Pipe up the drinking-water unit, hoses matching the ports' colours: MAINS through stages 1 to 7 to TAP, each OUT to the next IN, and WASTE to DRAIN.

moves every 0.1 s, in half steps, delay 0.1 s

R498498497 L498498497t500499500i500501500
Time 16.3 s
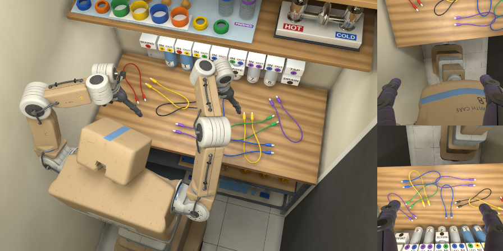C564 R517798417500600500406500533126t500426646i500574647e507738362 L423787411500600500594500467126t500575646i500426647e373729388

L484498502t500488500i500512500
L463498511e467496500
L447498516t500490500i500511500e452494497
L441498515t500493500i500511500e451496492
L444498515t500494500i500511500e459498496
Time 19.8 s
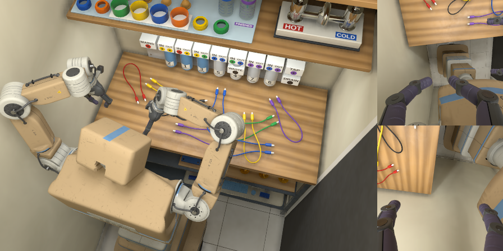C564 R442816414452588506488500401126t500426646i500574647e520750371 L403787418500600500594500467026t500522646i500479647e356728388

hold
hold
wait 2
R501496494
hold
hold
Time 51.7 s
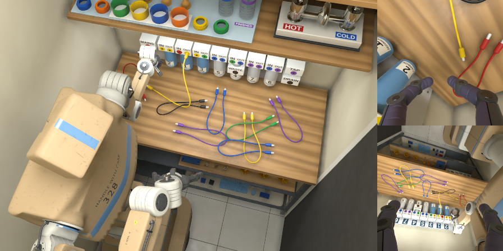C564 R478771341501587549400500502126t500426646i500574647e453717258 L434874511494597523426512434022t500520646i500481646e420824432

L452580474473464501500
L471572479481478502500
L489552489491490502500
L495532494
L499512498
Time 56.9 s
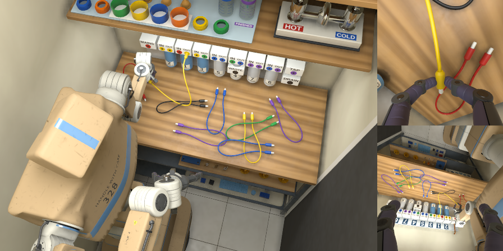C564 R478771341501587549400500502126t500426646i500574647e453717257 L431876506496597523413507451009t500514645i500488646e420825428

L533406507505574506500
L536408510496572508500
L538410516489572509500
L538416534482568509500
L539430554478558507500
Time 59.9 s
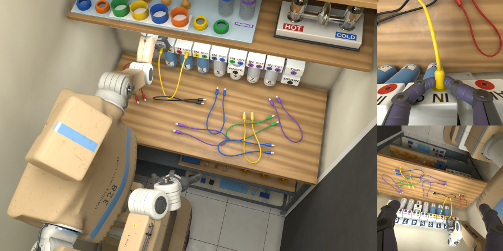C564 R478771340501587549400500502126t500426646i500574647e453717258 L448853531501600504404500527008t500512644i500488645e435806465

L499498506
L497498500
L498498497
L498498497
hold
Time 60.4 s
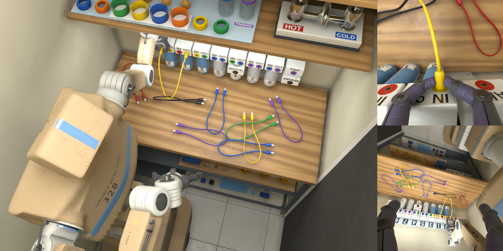C564 R478771341501587548400500502126t500426646i500574647e453717258 L448853530501600505404500527008t500512644i500488645e435808462

hold
Lt500480490i500530483
L497496500t500499500i500501500
L498496501t500502500i500498500
L497494500t500504500i500497500
L496484491
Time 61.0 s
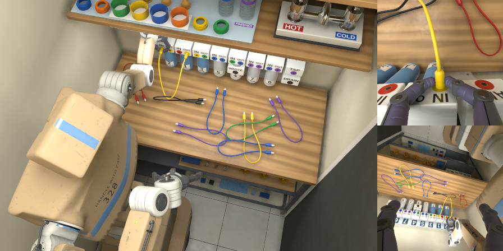C564 R478771341501587549400500502126t500426646i500574647e453717257 L448853531501600505404500527014t500515645i500485646e435808463

L491472479500496500500
L484464459505478496500i500498500
L475464444511456494500t500501500i500497500
L463480438514436489500t500502501
L455500444516426485500t500502501
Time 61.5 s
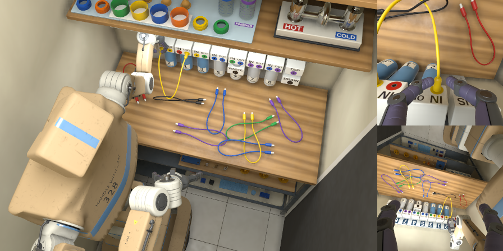C564 R478771341501587548400500502126t500426646i500574647e452717257 L444846521503599513400503499019t500518645i500482646e433816452

L448516462515422483500t500502501i500499501
L446522479513422485500
L447524493511422484500
L448524497508422481500
L450522501507422480500
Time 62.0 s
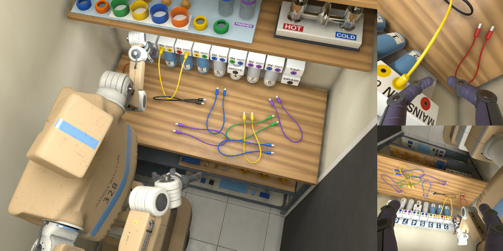C564 R478771341501587548400500502126t500426646i500574647e453717257 L430853516504596528431523431022t500520646i500481647e425823438

L450518498507422480500
L451516492505422481500
L453514485503422480500
L461510475499422478500
L467506467499424478500
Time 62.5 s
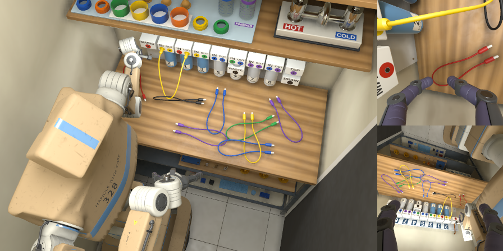C564 R478771341501587549400500502126t500426646i500574647e453717257 L419857512500595531498531405022t500520646i500481647e421824432

L474508459496424478500
L479510456493424478500
L483514455491422479500
L484516457490424480500
L486522458487424480500
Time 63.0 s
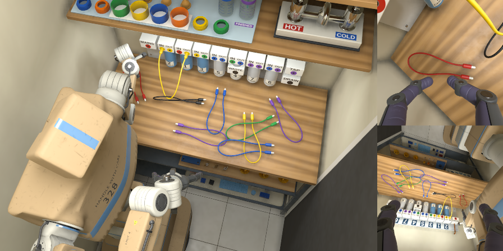C564 R478771341501587549400500502126t500426646i500574647e453717258 L414861501499597524565519426022t500520646i500481647e414825425

L487526460485424481500
L486532463482422483500
L488538464479422486500
L488546469477422487500
L491550474476424491500
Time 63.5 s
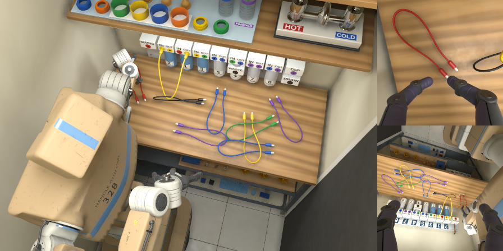C564 R478771341501587549400500502126t500426646i500574647e453717258 L411872492501600507599500486022t500520646i500481647e411825425

L493556480475428494500
L492560486475432497500
L494562489479444499500
L495556494486462501500
L496544495494480502500
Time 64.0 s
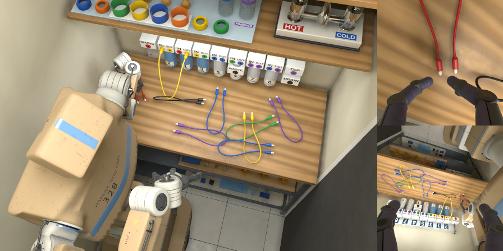C564 R478771341501587549400500502126t500426646i500574647e453717258 L411887489504599490594499533022t500520646i500481647e418824433

L498528497
L498514497
hold
hold
hold
L497506500
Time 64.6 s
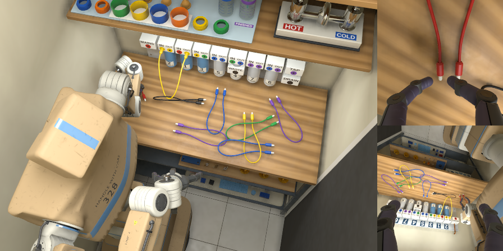C564 R478771341501587549400500502126t500426646i500574647e453717257 L411891488504599490593500536022t500520646i500481647e421824434

L499516498
L499526498
L499532498500502500500
L499530498
L499526498
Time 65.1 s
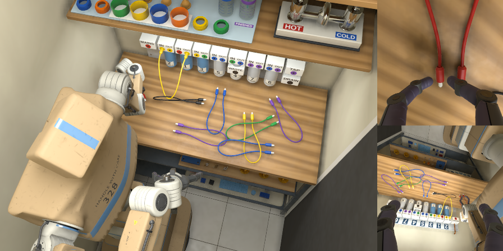C564 R478771341501587549400500502126t500426646i500574647e453717257 L411898488504599489594500535022t500520646i500481647e426823436

L498518497
L499510498502500499500
hold
hold
hold
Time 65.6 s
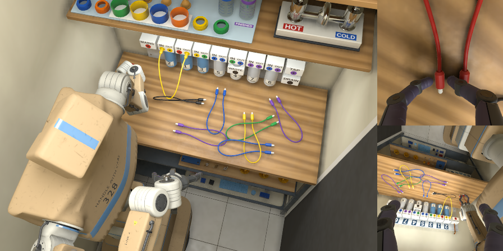C564 R478771341501587549400500502126t500426646i500574647e453717257 L411901488504599490594500535022t500520646i500481647e428823437

Lt500495500i500505500
hold
Lt500495500
Lt500495500i500505500
Lt500495500i500505500
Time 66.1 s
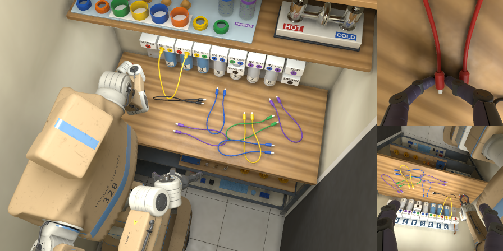C564 R478771341501587549400500502126t500426646i500574647e453717258 L411901488504599490594500535013t500514646i500484647e428823437

Lt500496498i500507497
Lt500487493i500521490
Lt500479488i500533481
L498496497t500476487i500534480
L496482498i500534480
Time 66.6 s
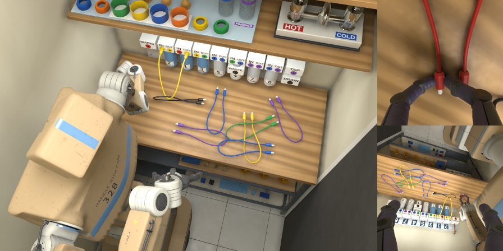C564 R478771341501587548400500502126t500426646i500574647e453717258 L411901488504599490594500535009t500512645i500487646e428823437

L494462499502504499500
L494438499506522498500
L495422496510544497500
L494416495514564499500
L491420494516574501500
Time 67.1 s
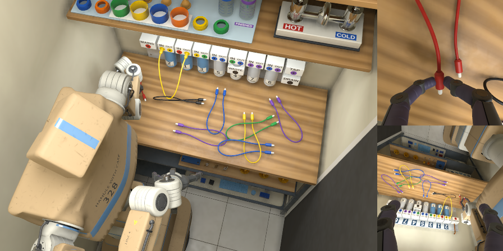C564 R478771341501587548400500502126t500426646i500574647e453717257 L410886488502600496600498507009t500512645i500487646e418825428

L485428497516578501500
L479434499514580502500
L469442499512582506500
L459452499512580509500
L454466502509580508500
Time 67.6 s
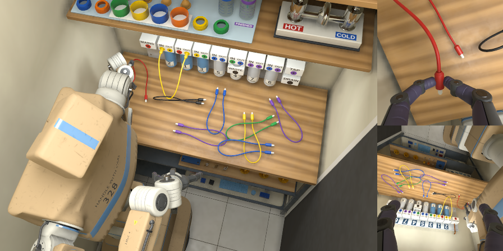C564 R478771341501587548400500502126t500426646i500574647e453717258 L404870488500600508580505440009t500512645i500487646e413825420

L452476509507580510500
L457484526507582512500
L468490537505580514500
L486490544504580512500
L501488547504582512500
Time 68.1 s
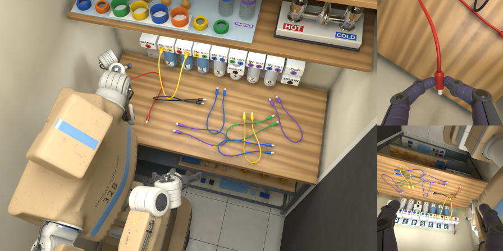C564 R478771341501587549400500502126t500426646i500574647e453717258 L395866497498599515511515402009t500512645i500487646e416825426

L515484546504580512500
L523480543501580512500
L528476537501578512500
L534474532500582510500
L539472525499580508500
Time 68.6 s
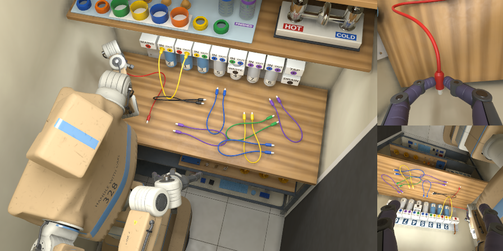C564 R478771341501587549400500502126t500426646i500574647e453717257 L402862507499599517447513416009t500512645i500487646e419824435

L541470524499580508500
L546468520499580508500
L549468518497580510500
L552468518496578508500
L555468526493578508500
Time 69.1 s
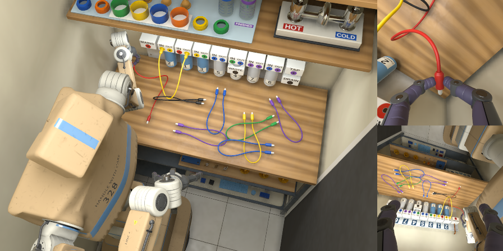C564 R478771341501587549400500502126t500426646i500574647e453717257 L415854512501599514404505472009t500512645i500487646e425821442

L555470539493578508500
L552476551495572506500
L539490558497550502500
L528504559498530501500
L514512545500512500500
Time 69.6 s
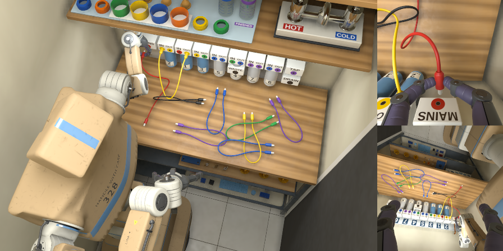C564 R478771341501587549400500502126t500426646i500574647e453717257 L427851526502600508403500525009t500512645i500487646e428813457

L504512525
L500506510
hold
hold
L498498497500500500500
L497498500t500473484i500539474
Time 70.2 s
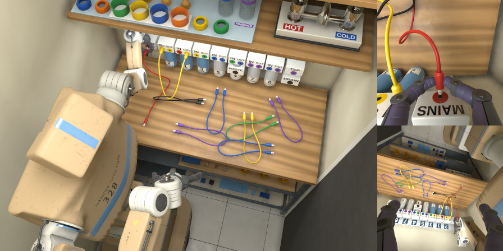C564 R478771341501587549400500502126t500426646i500574647e453717257 L429853530502600508404500526009t500512645i500487646e428812459

L498500504497502502500t500465476i500549461
L500500510494502502500t500464474i500550458
L501498512
L500496510497500500500
L501496512t500465475
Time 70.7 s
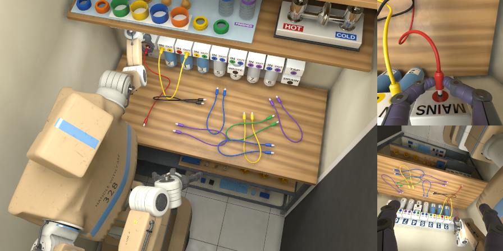C564 R478771341501587548400500502126t500426646i500574647e453717257 L429854532501600505404500527008t500511644i500487645e427809463

L501496512
L503496518
L503498520
L504500522
L505498524503500500500
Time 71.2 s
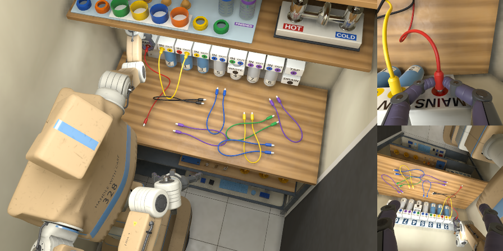C564 R478771340501587549400500502126t500426646i500574647e453717258 L430853534501600504404500527008t500511644i500487645e427806466

L505498526
L504500522
L504500522
L503500520
L501500512
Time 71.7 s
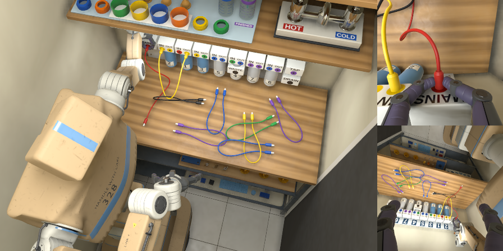C564 R478771339501587549400500502126t500426646i500574647e453717258 L430853535501600503404500527008t500511644i500486645e427804468

L498500504
L497500500
L498500497
L498500497
hold
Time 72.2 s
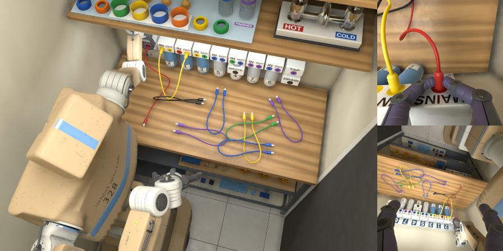C564 R478771341501587548400500502126t500426646i500574647e453717258 L430853535501600505404500527008t500511644i500487645e427806466

hold
Lt500480490i500531484
L497498500t500499500i500501500
Lt500502500i500498500
L497496500t500504500i500497500
L497486492
L494474482503498500500
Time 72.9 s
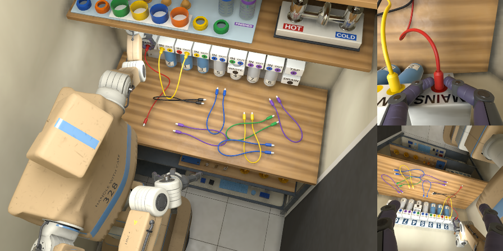C564 R478771341501587548400500502126t500426646i500574647e453717257 L430852535501600505404500527016t500515645i500483646e427807466

L490468470517488499500t500501500
L487468460535474496500t500502501i500499500
L489474456548466491500t500503501i500498500
L489482456554464489500t500503501
L489488456544470489500
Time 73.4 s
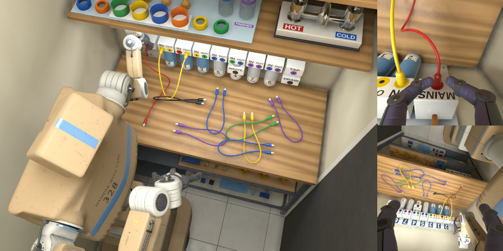C564 R478771340501587549400500502126t500426646i500574647e453717257 L427845525501592540400500502021t500519646i500481646e428820444

L489488456531478491500t500502500
L493486465518488494500
L496486475t500501500
L497492487
L498496494
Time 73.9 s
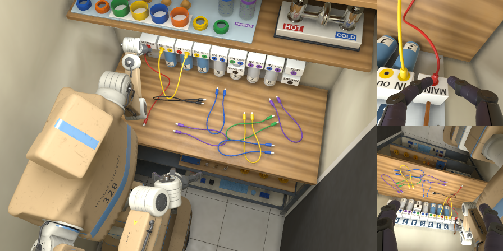C564 R478771341501587548400500502126t500426646i500574647e453717258 L427843519500586550400503495023t500520646i500481646e427825431

hold
hold
L492502486
L489508473499498498500
L488514461496482488500
L486516455494462479500
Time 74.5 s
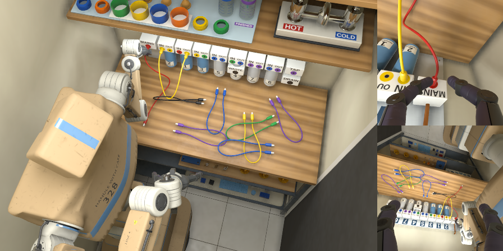C564 R478771341501587548400500502126t500426646i500574647e453717257 L426844516501587550400505493023t500520646i500481646e428826426

L484516457491446472500e477504470
L486512463488438469500e474502482
L487512467488432469500e476502488
L490510470488432471500e478500491
L490510470488434471500e478500491
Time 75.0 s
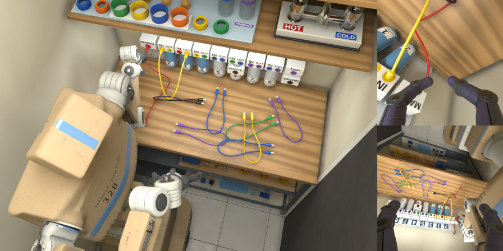C564 R478771341501587549400500502126t500426646i500574647e453717258 L423849506499591542422526444023t500520646i500481646e423826421

L488510469489432473500e481500489
L487512467491432474500e482500486
L488512464492434476500
L488514461492450483500
L487514460494464489500
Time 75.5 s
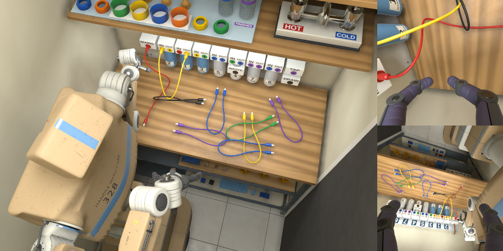C564 R478771341501587549400500502126t500426646i500574647e453717258 L420853496498595533478531408023t500520646i500481646e419826416

L488512464497482492500
L489508473
L495504486500500500500
L496500495
hold
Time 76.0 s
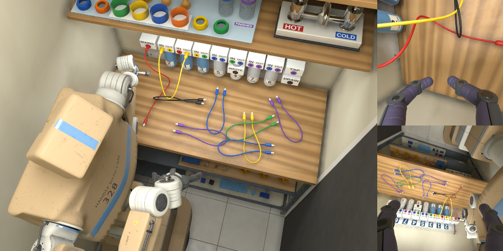C564 R478771341501587549400500502126t500426646i500574647e453717258 L419855490498595531486531406023t500520646i500481646e419826410

hold
hold
B504499500
B512497500
B521496500
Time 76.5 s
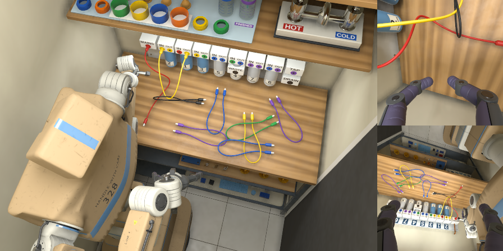C564 R480771340501588548400501502126t500426646i500574647e454717257 L421856489498595531486531406023t500520646i500481646e421826409

B529494500
B535492500
B540491500
B544491499
B544490499
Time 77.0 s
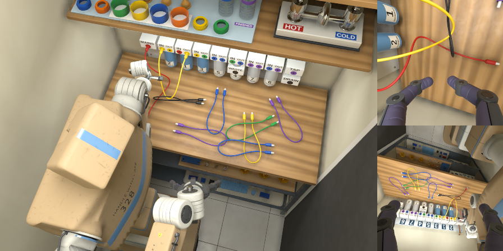C564 R500771330501587549400500502126t500426646i500574647e472717248 L441855480498595531486531406023t500520646i500481646e438826401

B544490500
B543491500
B538492500
B534493500
B527494500
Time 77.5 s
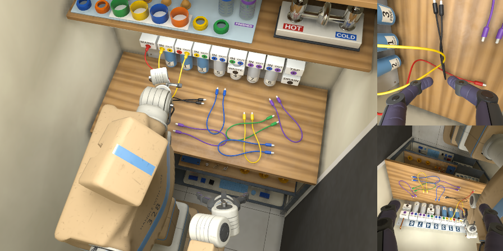C564 R519771321501587549400500502126t500426646i500574647e491717239 L459855471498595531486531406023t500520646i500481646e458826392

B518496500
B509498500
hold
hold
hold
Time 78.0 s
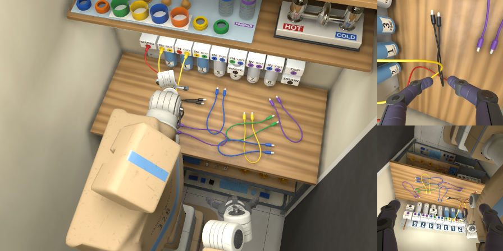C564 R521771320501587548400500502126t500426646i500574647e496717237 L462856470498595531486531406023t500520646i500481646e463826390

hold
hold
hold
hold
hold
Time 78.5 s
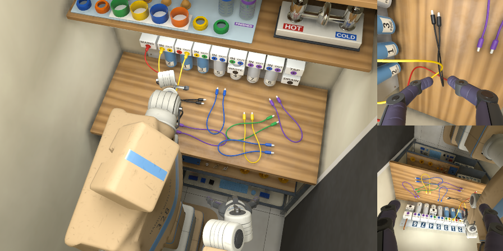C564 R522771320501587549400500502126t500426646i500574647e496717237 L462855470498595531486531406023t500520646i500481646e462826390

L485506494
L470516488499496498500
L450530481494480495500
L435540477489460489500
L432542477485442487500
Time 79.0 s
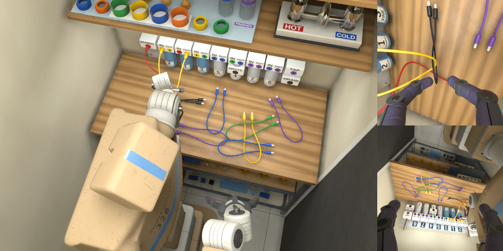C564 R521771320501587549400500502126t500426646i500574647e496717237 L452863466499597525506526404023t500520646i500481646e466826388

L432540477480430487500
L433538478479424489500
L440536481480424490500
L441536479480424493500
L441538479479426496500
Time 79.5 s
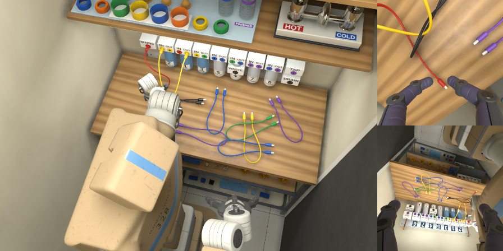C564 R521771320501587549400500502126t500426646i500574647e496717237 L436874460497600505568505427023t500520646i500481646e459826395

L440544478480426500500
L441548479482432503500
L451554482485446504500
L466554488490464503500
L480544493495482504500
